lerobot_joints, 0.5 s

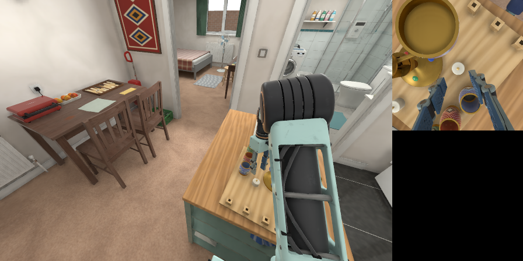R joints -30 41 -25 92 9 60 135, 517 72 924, -14 -16 -98, -75 66 0, 50. Torso joints 361. Base. Camera -2 172 1509, 71 33 -63, 42 -91 0
{"j1.pos": -29.8, "j2.pos": 40.6, "j3.pos": -24.6, "j4.pos": 92.2, "j5.pos": 9.1, "j6.pos": 59.9, "j7.pos": 135.4, "grip.pos": 37, "t1.pos": 361.2, "forward.pos": 0.0, "left.pos": 0.0, "turn_left.pos": 0.0}

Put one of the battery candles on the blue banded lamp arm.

{"j1.pos": -29.3, "j2.pos": 43.4, "j3.pos": -23.7, "j4.pos": 94.7, "j5.pos": 10.2, "j6.pos": 54.6, "j7.pos": 134.4, "grip.pos": 37, "t1.pos": 361.2, "forward.pos": -0.2, "left.pos": -0.1, "turn_left.pos": 0.0}
